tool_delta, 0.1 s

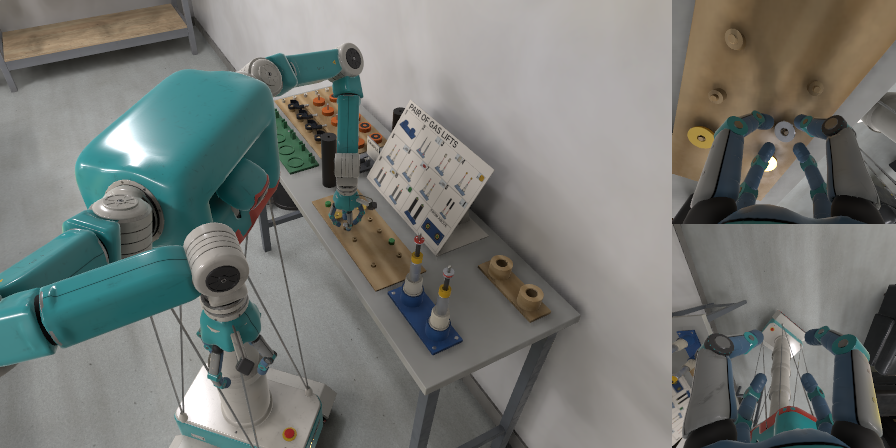R -149 683 451, 0 100 0, -92 0 39, 62, tips 0 -38 123, 38 0 123, 0 38 123, -38 0 123. L 24 1094 1205, 0 100 0, 19 0 -98, 34, tips 0 24 124, 24 0 123, 0 -24 124, -24 0 123. Base. Camera 1120, -1 67 74, 100 1 0

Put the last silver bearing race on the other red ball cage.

R500500500500500500499t500500500i500500500m500501500r500500500 L500501510500500500501i499500500m500500500r501500500 B500500500
